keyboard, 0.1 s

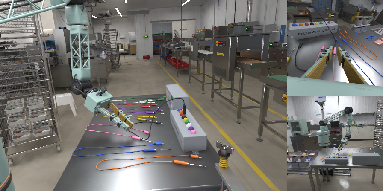R -108 406 919, 72 50 -47, -55 0 -84, 23. Base. Camera 473, -2 27 96, 100 6 0

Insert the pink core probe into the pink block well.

> f9 s1
